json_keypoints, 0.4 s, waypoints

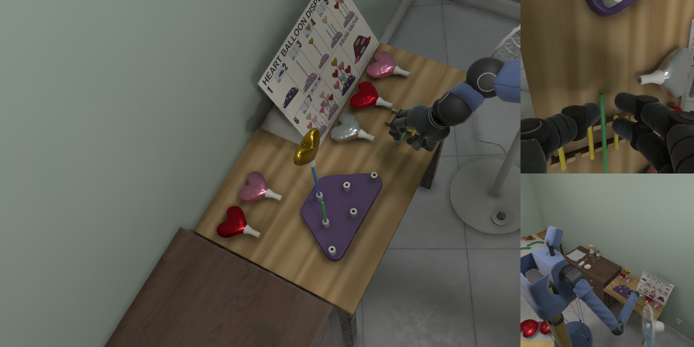R 717 -514 83, 41 -3 -91, 91 -5 41, 13, tips 0 -19 176, 15 17 178, -15 17 178. Base. Camera 434 237 1526, 35 -29 -89, -83 -54 -16
{"arm": {"points": [667.4, -510.5, 191.9, 701.9, -513.3, 75.8, 731.9, -515.1, 89.5], "thumb": [0.0, -18.5, 176.3], "index": [15.2, 17.3, 178.4], "middle": [-15.2, 16.6, 178.1]}, "base": [0.0, 0.0, 0.000]}

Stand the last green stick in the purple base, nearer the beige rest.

{"arm": {"points": [695.1, -519.2, 138.9, 720.5, -530.8, 21.0, 751.2, -529.1, 32.0], "thumb": [0.0, -17.7, 176.2], "index": [15.2, 17.3, 178.3], "middle": [-15.2, 16.7, 178.0]}, "base": [-0.1, 0.0, -0.001]}
